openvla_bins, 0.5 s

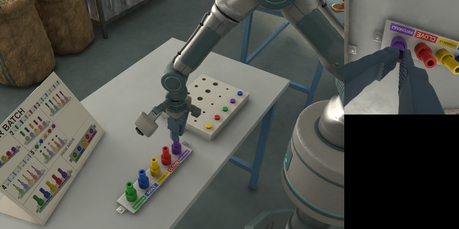R 11 75 1135, 0 76 65, -62 52 -59, 6. Base. Camera 929, -4 -73 -68

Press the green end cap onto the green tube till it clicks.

128 128 128 128 128 128 46 128 128 128
